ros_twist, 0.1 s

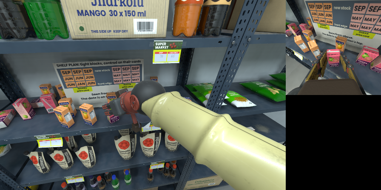R 472 235 91, 71 40 -59, 48 -88 -1, 45. Base. Head -10 32. Camera 60 176 400, 83 -15 -53, -17 -98 0

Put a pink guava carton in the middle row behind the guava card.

twist: {linear: {x: 0.002, y: -0.005, z: 0.000}, angular: {x: 0.00, y: 0.00, z: 0.00}}
gripper: {position: 0.036}
cmd_vel: {linear: {x: 0.000, y: 0.000}, angular: {z: 0.00}}
head: {pan: 0.00, tilt: 0.00}
